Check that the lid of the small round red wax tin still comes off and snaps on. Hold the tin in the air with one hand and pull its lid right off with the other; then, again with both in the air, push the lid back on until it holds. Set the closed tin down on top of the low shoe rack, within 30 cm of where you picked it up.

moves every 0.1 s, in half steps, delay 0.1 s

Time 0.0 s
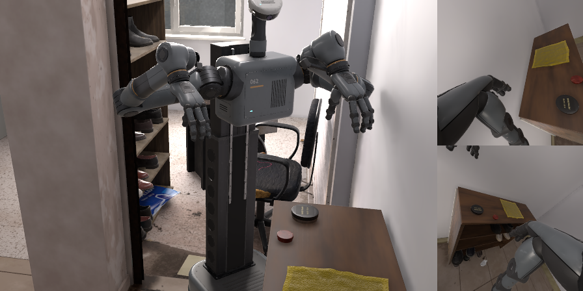C522 R484611556499600500552500415096t517487622i529606624m506607625r482607621e422614632 L588602551500600500449500586096t517513622i529394623m506393625r482393621e622603635

hold
Rm500498500
Rm500481499r501490501
Rm500456486r504458495
Ri500499500m500444464r505436468
Rm500456457r504446448
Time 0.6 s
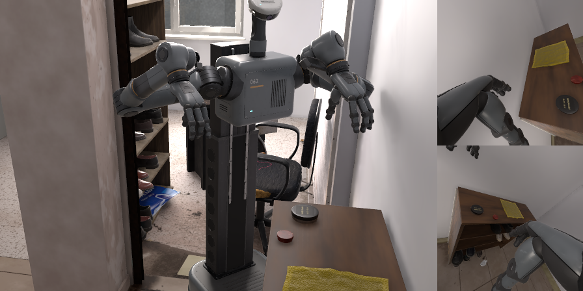C522 R484611556499600500552500415087t517487622i529606624m506576618r484581621e422614632 L588602551500600500449500586096t517513622i529394623m506393625r482393621e622603635

Rm500479467r501474452
hold
Rm500498493r500500492
Rm500500495r500500497
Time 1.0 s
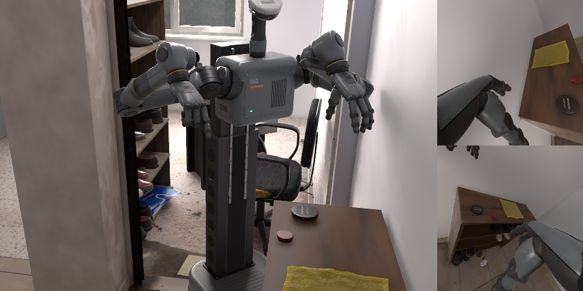C522 R484611556500600500552500415071t517487622i529605624m506544579r487540568e422614632 L588602551500600500449500586096t517513622i529394623m506393625r482393621e622603635

Rr500500499 Lm500502500
Lm500519499r501511501
Lm500544486r504542495
Li500501500m500556464r505563468
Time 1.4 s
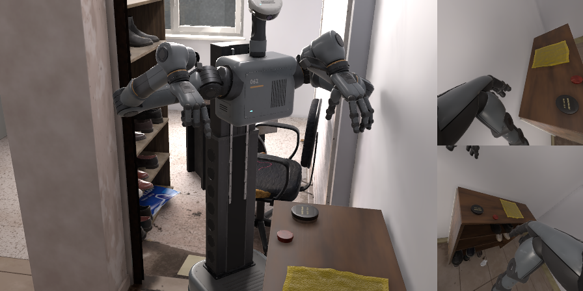C522 R484611556500600500552500415071t517487622i529605624m506544575r487540567e422614632 L588602551500600500449500586096t517513622i529394623m506404624r483399622e622603635

Lm500544457r504554450
Lm500521467r501527455
hold
Lm500502493
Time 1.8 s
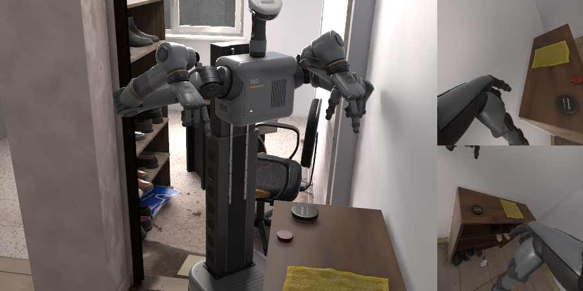C522 R484611556500600500552500415071t517487622i529605624m506544575r487540567e422614632 L588602551500600500449500586071t517513622i529395624m506456581r487461574e622603635

Lm500500495r500499495
hold
R504504495501500498500
R512508485501498496500e506506485
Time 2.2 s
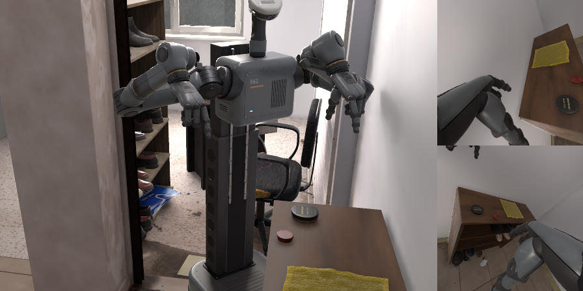C522 R484611556500600500552500415071t517487622i529605624m506544575r487540567e422614632 L588602551500600500449500586071t517513622i529395624m506456575r487460567e622603635

R520512476500496494500e509512478
R527518468500494494500e511516472
R534526462503494493500e517516461
R542528456503494493500e518516458
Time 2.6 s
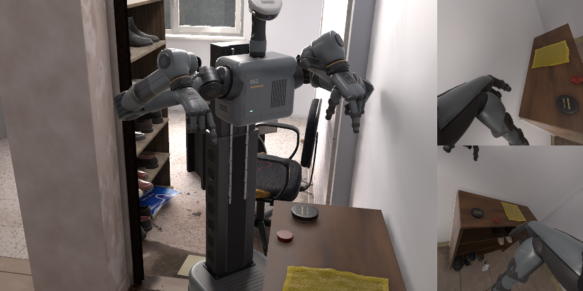C522 R489615550504600501555499416071t517487622i529605624m506544575r487540567e423616628 L588602551500600500449500586071t517513622i529395624m506456575r487460567e622603635

R550532453500492494500e522514455
R558534449500492494500e529516447
R560536448500492496500e531514446
R562538449498490499500e530508449
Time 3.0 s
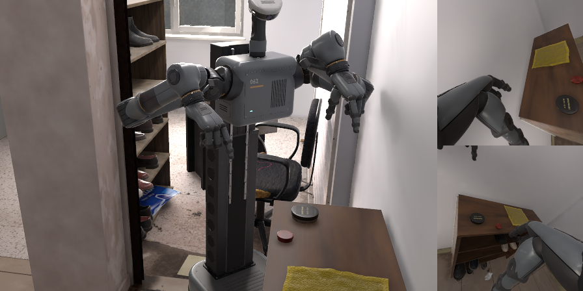C522 R501622540509600503559498420071t517487622i529605624m506544575r487540567e428618617 L588602551500600500449500586071t517513622i529395624m506456575r487460567e622603635

R563536451497490501500e532504450
R559534456497492501500e534500451
R554532461497494503500e528498459
R548530465494494504500e527494463
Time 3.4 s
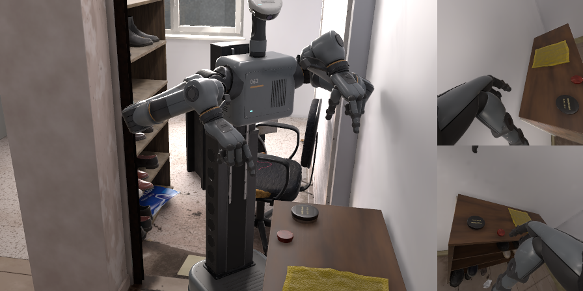C522 R514630529507600503565498424071t517487622i529605624m506544575r487540567e436619605 L588602551500600500449500586071t517513622i529395624m506456575r487460567e622603635

R540524468493494506500e522492470
R532520474493496506500
R524514481
R515510489497498503500
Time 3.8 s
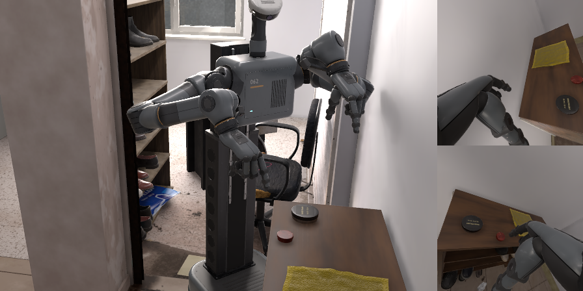C522 R522635523502600500568499426071t517487622i529605624m506544575r487540567e441617598 L588602551500600500449500586071t517513622i529395624m506456575r487460567e622603635

R507506494
R503502497
hold
hold
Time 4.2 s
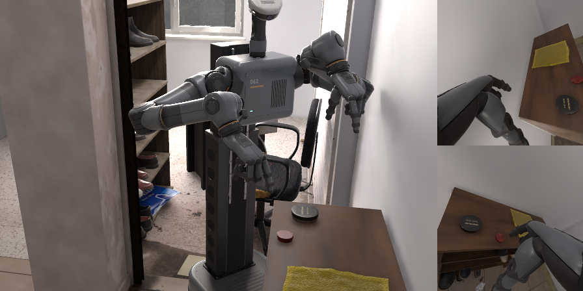C522 R524636521501600499568498427071t517487622i529605624m506544575r487540567e443617596 L588602551500600500449500586071t517513622i529395624m506456575r487460567e622603635

Ri500499501 L497498501i500501501
R502500501t500506502i499489502 L478496502t500494502i499511502
R506504496500498500500t500511502i498483500 L459488501500498504500t500489502i499517500
R517512483500494500500t500512502i499486499 L454464487500490511500t500488502i499514499e473450486
R530520471500492500500t500511500i499490493 L464438471500484517500t500489500i499510493e474414490
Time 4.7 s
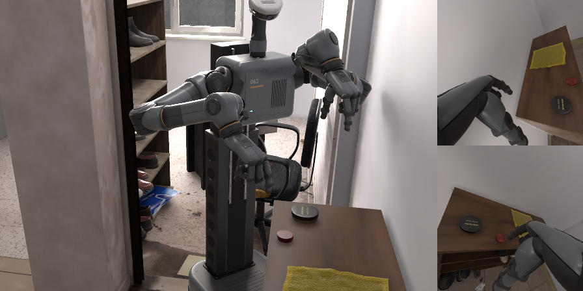C522 R525637520501600499569499428057t517494624i528591625m506544575r487540567e443617596 L582600551497600500448499585056t517506624i528409625m506456575r487460567e619602634

R543528461500490500500t500510495i499490487e543512467 L491428462500480523500t500490495i500510487e471412493
R551536455500488500500t500509491 L515434461500476528500t500491491e473426498
R554542454500486500500t500511485i500497493 L521454472500474528500t500489485i500503493e482452502
R551548455498488499500t500509492i500499500 L516478487498476527500t500491492i500501500
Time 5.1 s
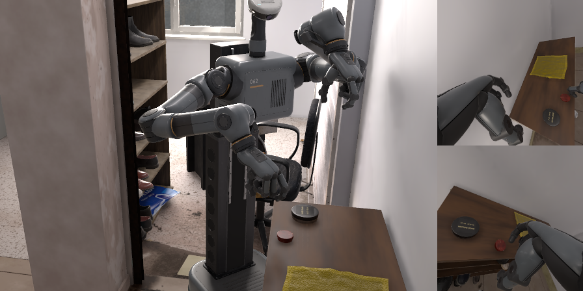C522 R534643511501600500575499434037t517508618i527579612m506544575r487540567e452620589 L580586543480598499435488575037t517492618i527421612m506456575r487460567e613584632

R546552458498490499500t500511500i499490496m500500498r500500498 L508490495499478525500t500489500i499510496m500500498r500500498
R540556464t500501497i500499497m500500501r500501500 L504496500500480522500t500499497i500501497m500500501r500500499
R526550478499496497500t500504498i500496499m500500499r500500499 L502500501499486515500t500496498i500504499m500500499
R513542488t500496495i501505500m500500501r500500501 L499502502499494508500t500504495i501495500m500500501r500500501
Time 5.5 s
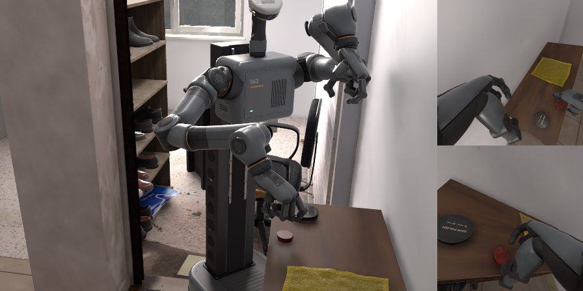C522 R544654503501600500579499439026t517517612i527575609m506544574r487540566e465624583 L582584542463593494427475564026t517483612i527425609m506456574r487460566e612582632

R504524495t500497498
Lt500503498
R499500502
hold
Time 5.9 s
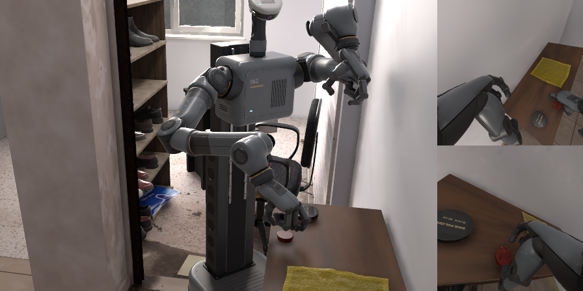C522 R545659502502600499580498439030t517514609i527578609m506544575r487540567e467627583 L581584542461592493427474563030t517486608i527422609m506456575r487460567e612583632

hold
R500504500
R500506500
R500508500
R502510501
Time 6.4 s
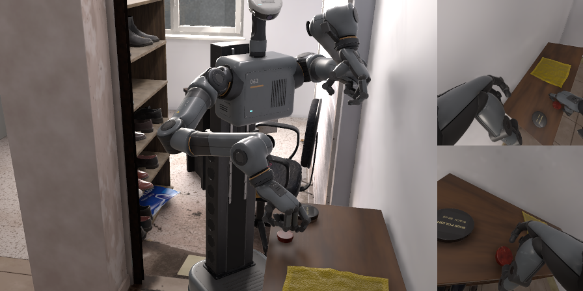C522 R545659502502600499580498439031t517514609i527578609m506544575r487540567e467627583 L582584542461592493427474563030t517486608i527422609m506456575r487460567e612583632

R503510499
R503508499
R501508498
R500508500
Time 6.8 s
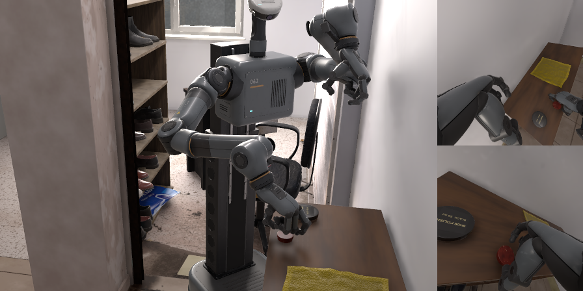C522 R545661502502600499580498439031t517514609i527578609m506544575r487540567e467628583 L582584542461592493427474563030t517486608i527422609m506456575r487460567e612583632

R500508500
R502508501
R500508500
R499508502
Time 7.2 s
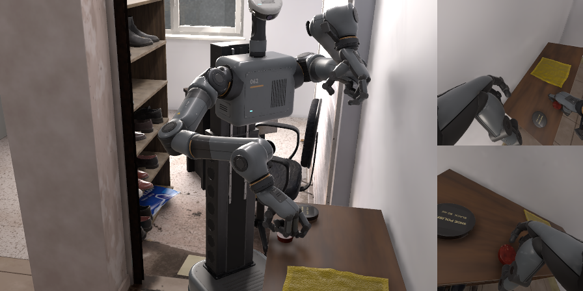C522 R545663501502600499580498440031t517514609i527578609m506544575r487540567e468629583 L582584542461592493427474563030t517486608i527422609m506456575r487460567e612583632

R499508502
R500508500
R500508500
R500508500
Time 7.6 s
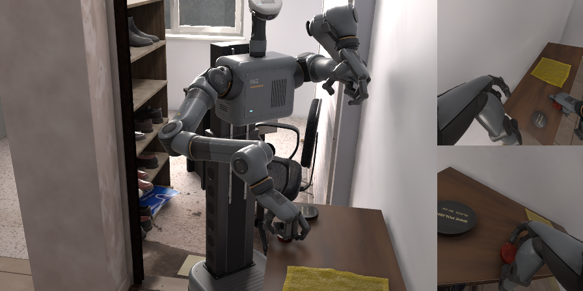C522 R545665501502600499580498439031t517514609i527578609m506544575r487540567e468629584 L582584542461592493427474563030t517486608i527422609m506456575r487460567e612583632

R500508500
R500510500
R500500500
R500498500
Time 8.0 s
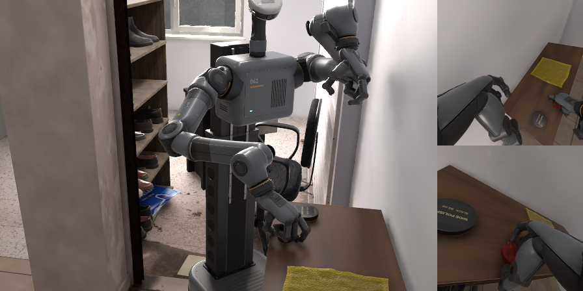C522 R545667501502600499580498439031t517514608i527578609m506544575r487540567e468630584 L582584542461592493427474563030t517486608i527422609m506456575r487460567e612583632

hold
hold
hold
hold
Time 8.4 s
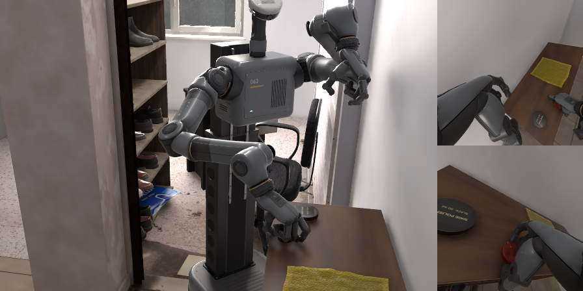C522 R545666501502600499580498439031t517514609i527578609m506544575r487540567e468630584 L582584542461592493427474563030t517486608i527422609m506456575r487460567e612583632

R502500501t500504499i500496500
Rt500505499i500495500
hold
R501498503t500504499i500495499
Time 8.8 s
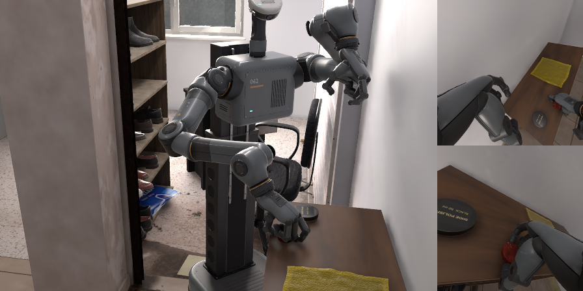C522 R545666501502600499580498439027t517516608i527575609m506544575r487540567e468630584 L582584542461592493427474563030t517486608i527422609m506456575r487460567e612583632

Rt500504499i499494498r500500499
Rt501512497i499488495m500500497r500500497
Rt502519495i499482492
Rt502519495m500500497r500500497
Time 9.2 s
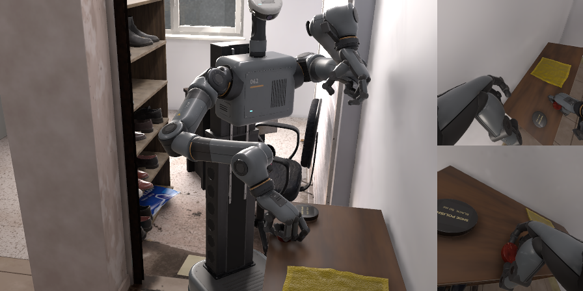C522 R545666502502600499580498439023t517518608i526572609m506544574r487540566e468630584 L582584542461592493427474563030t517486608i527422609m506456575r487460567e612583632

Rt503520494i499481492m500500497r500500497
Rm500500497r500500497
Rm500500497r500500497
Rm500500497r500500497
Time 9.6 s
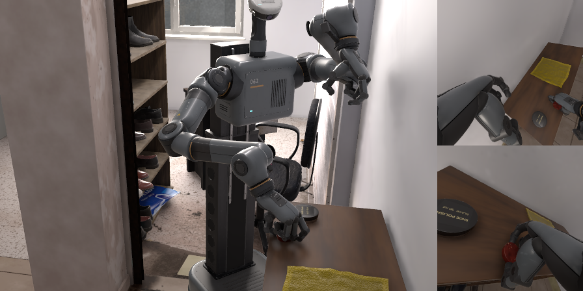C522 R545666502502600499580498439021t515520607i526572608m506544570r487540562e468630584 L582584542461592493427474563030t517486608i527422609m506456575r487460567e612583632

hold
Rm500500497r500501497
hold
Rt505519494m500500497
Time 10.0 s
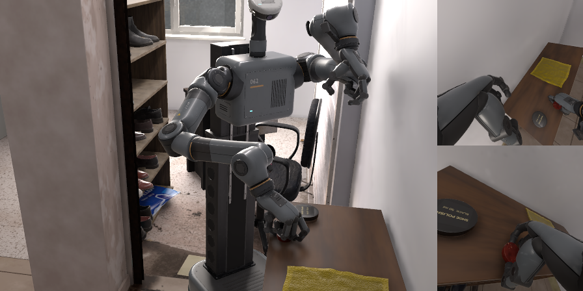C522 R545666502502600499580498439021t515520607i526572608m506544567r487540559e468630584 L582584542461592493427474563030t517486608i527422609m506456575r487460567e612583632

hold
Rm500501498r500501499 Lm500503503
Lm500501505
Lm500500506
Lm500500506
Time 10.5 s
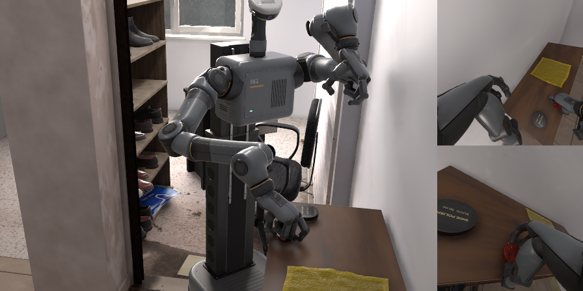C522 R545666502502600499580498439022t515520607i526572608m506545563r487542557e468630584 L582584542461592493427474563029t517486608i527422609m506458577r487460567e612583632

Lm500501505
Lm500501504
Lm500501504
Lm500501504
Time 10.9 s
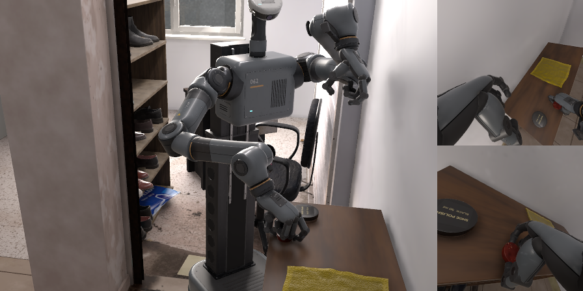C522 R545666502502600499580498439022t515520607i526572608m506545563r487542556e468630584 L582584542461592493427474563029t517486608i527422609m506459584r487460567e612583632

Lm500501504
Lm500501504
Rt506519494r500501500 Lm500501505
Lm500501505
Lm500500505
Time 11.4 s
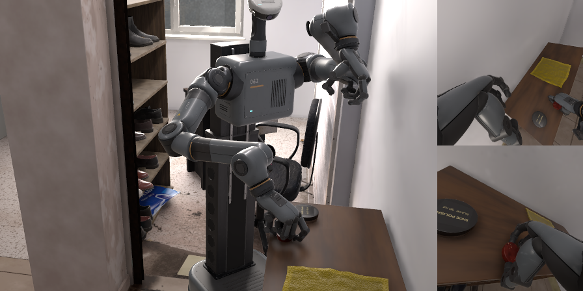C522 R545666502502600499580498439022t516520607i526572608m506545563r486543556e468630584 L582584542461592493427474563028t517486608i527422609m506460592r487460567e612583632

R500494500 Lm500500505
R500480500 Lm500500505
R503462503 L500498500499498502500m500500505
R503442508501500496500 L502494501m500500505
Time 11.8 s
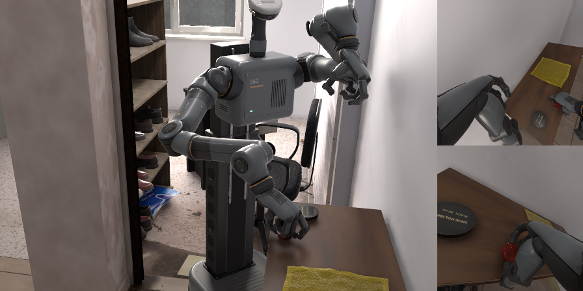C522 R545664502502600499580498439022t517520607i526572608m506545563r486543556e468629584 L582584542461592493427474563028t517486608i527422609m506460598r487460567e612583632

R506426511504500491500 L502490501500496504500m500499505
R509414516510500480500 L499484502501492509500m500499505
R510410519513500471500 L499482502500492511500m500499505
R508416518514500465500 L500482500501492509500m500499505
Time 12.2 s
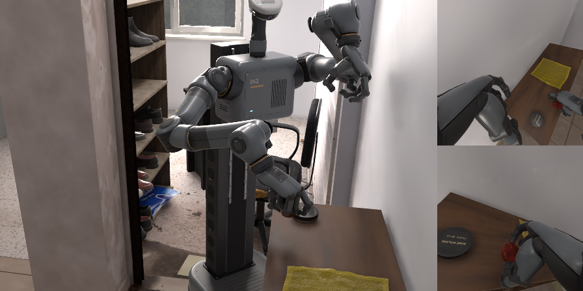C522 R547647505513599504579492439022t517520607i526572608m506545563r486543556e466625583 L582581542457590491426470560029t517486608i527422609m506459604r487460567e612582632

R508428518514500465500 L503484499501492509500m500499505e500482504
R509438516515500465500 L501484498499492508500m500498505e504480506
R509440516515500465500 L503484499499492508500m500498505e502484505
R509446516514500464500 L502484501501492509500
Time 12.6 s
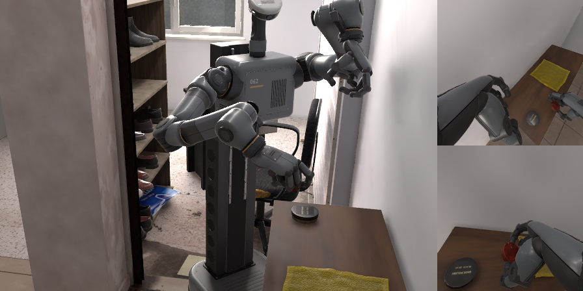C522 R550631509538591514575478437022t517520607i526572608m506545563r486543556e464625584 L581578541452587489424465555029t517486608i527422609m506458611r487460567e611579633

R509448516514500464500 L502484501501492509500
R507450515514500464500 L500486500499494508500
R507454515514500464500 L500486500499494508500
R509454516515500465500 L501486498499492508500
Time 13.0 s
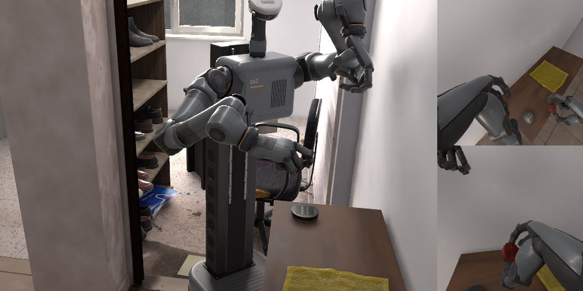C522 R553619513561576522567466434022t517520607i526572608m506545563r486543556e464629586 L582574541447584486424460552030t517486608i527422609m506457614r487460567e611577633

R511456517516500463500 L501486498499492508500
R511456515514500463500 L500486500501494509500
R511458517514500464500 L498486499502494507500
R509460516514500464500e508526512 L498486499500492506500
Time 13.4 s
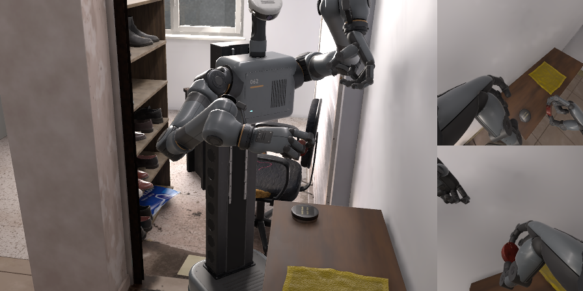C522 R556609516579554530557456430022t517520607i526572608m506545563r486543556e465635588 L581571541442580484424455547030t517486608i527422609m506457614r487460567e610575633

R509460516514500464500 L497486501499492508500
R511462517514500464500 L500486500499494508500
R513462516515500465500 L500488500501494509500
R515462516515500465500 L500488500502492507500
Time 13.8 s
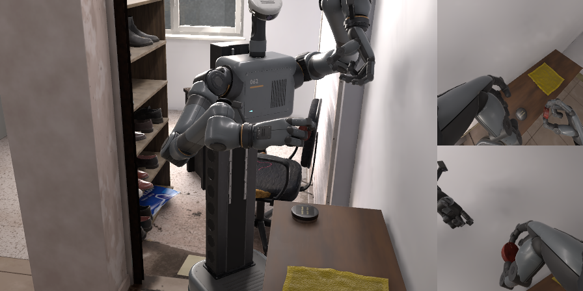C522 R558599520590528534544451425022t517520607i526572608m506545563r486543556e468642591 L581568540439577480424451543030t517486608i527422609m506457614r487460567e609574633

R513462518514500464500 L499488497500492506500
R513464518514500464500 L498488499499494508500
R513464516514500464500 L498488499499494508500e505486504
R517464517514500464500 L500488500500492506500e504484506
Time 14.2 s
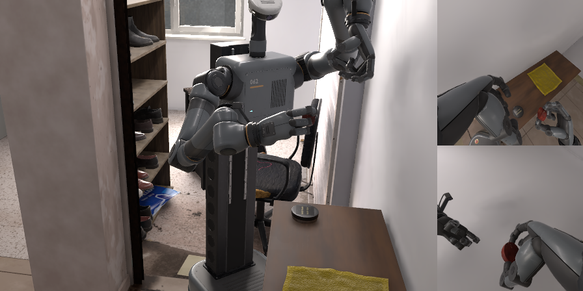C522 R561590524593500536531449420022t517520607i526572608m506545563r486543556e473649594 L580566540435573477425446539030t517486608i527422609m506457614r487460567e607572633

R518464520514500464500 L500488500500492506500e500488504
R516466519514500464500 L498490499501494509500
R516466519514500464500 L494490498501494509500
R519466518515500465500 L493492497500494506500
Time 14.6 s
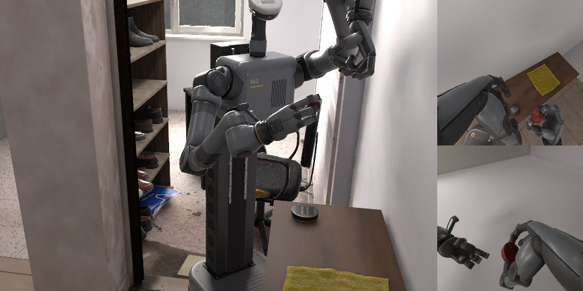C522 R564581528589472535517451415022t517520607i526572608m506545563r486543556e481655599 L580563539433569474427442535030t517486608i527422609m506457614r487460567e607569634

R521464519515500465500 L494492498500494506500
R522462521514500464500 L493494497499494508500
R524462520512500468500 L491496496499494508500
R523468517509500476500 L490502494500494504500
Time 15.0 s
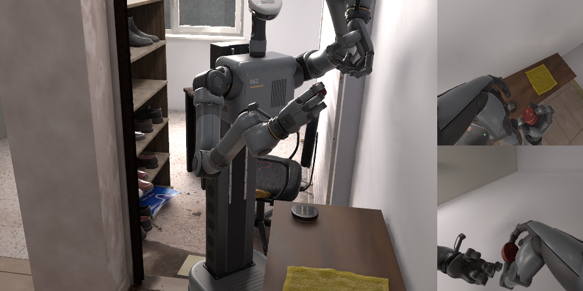C522 R568572532578446530506458410022t517520607i526572608m506545563r486543556e492660603 L578562538430565471429438532030t517486608i527422609m506457614r487460567e606568634

R517476513506500483500 L490504494501496503500e497496503
R509488505 L491502496
hold
hold
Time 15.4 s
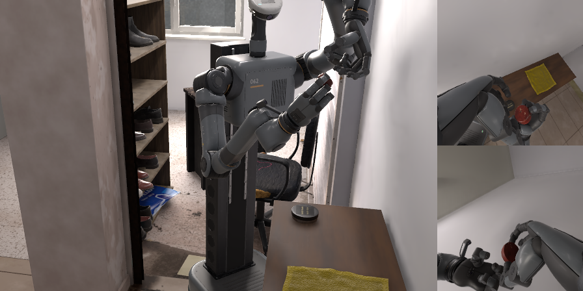C522 R571567534572437528502461408022t517520607i526572608m506545563r486543556e499661605 L576562537430564469429436530030t517486608i527422609m506457614r487460567e605568634

hold
L495506496
R499500502 L491512490
L485516488e496500500
L483516489e497498501
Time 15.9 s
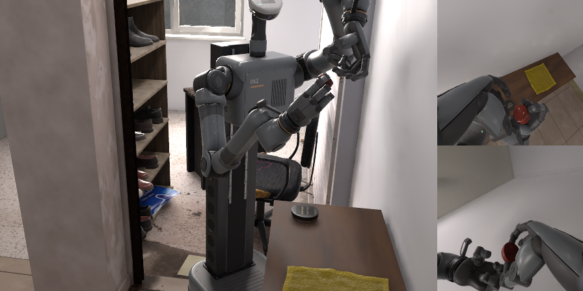C522 R571567534572437528502461408022t517520607i526572608m506545563r486543556e499661605 L575563536430564469429436530030t517486608i527422609m506457614r487460567e604568634

L486514492e497502501
L489510496
L491508496
L493506497
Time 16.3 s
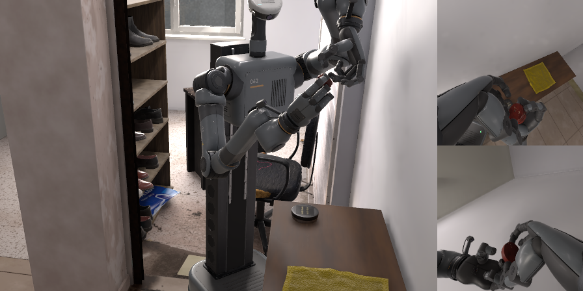C522 R571567534572437528502461408022t517520607i526572608m506545563r486543556e499661605 L572566534430564469429436530030t517486608i527422609m506457614r487460567e603568634

hold
hold
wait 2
L498502499
hold
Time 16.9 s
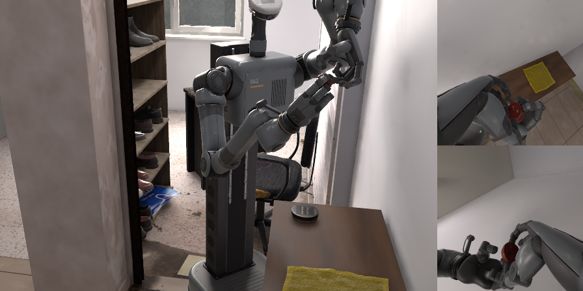C522 R571567534572437528502461408022t517520607i526572608m506545563r486543556e499661605 L571567534430564469429436530030t517486608i527422609m506457614r487460567e603568633

L497502501
hold
hold
hold
